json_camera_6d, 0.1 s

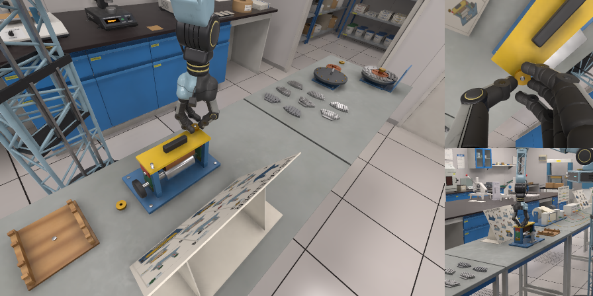R -81 -83 702, -9 70 71, -99 -15 2, 15, tips 0 -14 174, 30 12 177, 0 25 177, -30 4 174. Camera 626, 9 -69 -71
{"arm": {"position": [-0.081, -0.083, 0.702], "rotation": [-0.115, 0.700, -0.705, -0.989, -0.146, 0.016], "gripper": 0.015, "thumb": [0.000, -0.014, 0.174], "index": [0.030, 0.012, 0.177], "middle": [0.000, 0.025, 0.177], "ring": [-0.030, 0.004, 0.174]}}

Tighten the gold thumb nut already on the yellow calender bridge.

{"arm": {"position": [-0.083, -0.084, 0.705], "rotation": [-0.127, 0.703, -0.700, -0.988, -0.153, 0.025], "gripper": 0.000, "thumb": [0.000, 0.001, 0.167], "index": [0.030, 0.006, 0.175], "middle": [0.000, 0.013, 0.174], "ring": [-0.030, 0.004, 0.174]}}
